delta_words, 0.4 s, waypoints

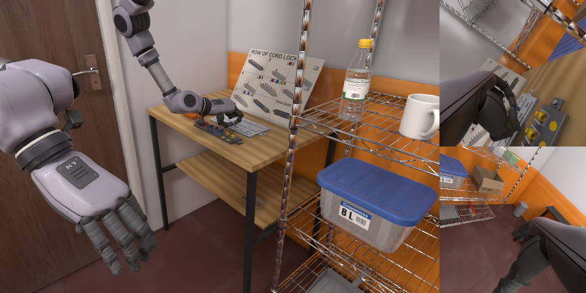R -159 303 308, 0 100 0, 94 0 -35, 96, tips 15 -12 123, 26 105 124, 5 106 125, -16 106 122, -40 102 103. L 53 418 1008, 40 83 39, -85 49 -16, 0, tips 16 -36 108, 21 -53 110, 5 -44 66, -12 -41 60, -27 -39 53. Base. Camera 1273, 0 45 89, 100 1 0

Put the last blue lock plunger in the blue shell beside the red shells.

R right 0t500500500i500500500r500500500 L left 35 up 3 away 28 tipaway 18 cw 17 tipleft 3t501496498i500504498m500500500r500500500l500500500
